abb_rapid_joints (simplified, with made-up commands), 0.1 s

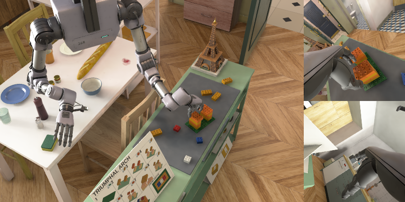R joints -17 17 137 152 53 -161, 454 -291 1104, 54 -45 -71, 79 -1 61, 96, tips 15 -12 123, 26 105 124, 5 106 125, -16 106 122, -40 102 103. L joints 7 7 82 -29 -99 102, 405 427 900, -1 0 -100, 29 -96 0, 62, tips 15 -8 124, 24 -85 125, 5 -85 125, -12 -42 60, -27 -38 55. Torso joints 604. Base. Camera 1493 -301 2356, -63 27 -72, 42 91 -3
T_ROB_R: MoveAbsJ [-17.1,17.1,137.4,152.5,53.1,-160.7], v10, fine, tool0;
T_ROB_R: g_MoveTo 96.0;
T_ROB_R: Set_thumb [15.0,-12.0,123.1];
T_ROB_R: Set_index [25.9,105.4,124.4];
T_ROB_R: Set_middle [5.0,106.3,125.3];
T_ROB_R: Set_ring [-16.1,106.2,121.7];
T_ROB_R: Set_little [-39.7,102.0,103.2];
T_ROB_L: MoveAbsJ [7.5,6.7,81.9,-29.3,-99.5,102.5], v10, fine, tool0;
T_ROB_L: g_MoveTo 61.9;
T_ROB_L: Set_thumb [14.7,-8.4,124.3];
T_ROB_L: Set_index [24.0,-85.3,125.1];
T_ROB_L: Set_middle [5.0,-85.3,124.8];
T_ROB_L: Set_ring [-11.6,-41.8,59.8];
T_ROB_L: Set_little [-27.3,-38.2,54.6];
Set_torso [603.8];
Set_base [0.0,0.0,0.0];

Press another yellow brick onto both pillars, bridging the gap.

T_ROB_R: MoveAbsJ [-17.1,17.1,137.4,152.4,53.0,-160.7], v10, fine, tool0;
T_ROB_L: MoveAbsJ [7.4,6.9,85.0,-29.5,-101.8,101.2], v150, fine, tool0;
T_ROB_L: g_MoveTo 61.7;
T_ROB_L: Set_thumb [14.9,-8.3,124.3];
T_ROB_L: Set_index [24.0,-85.0,125.1];
T_ROB_L: Set_middle [5.0,-85.0,124.8];
T_ROB_L: Set_ring [-11.6,-40.8,64.7];
T_ROB_L: Set_little [-27.4,-37.7,58.7];
Set_base [0.0,-0.1,0.0];
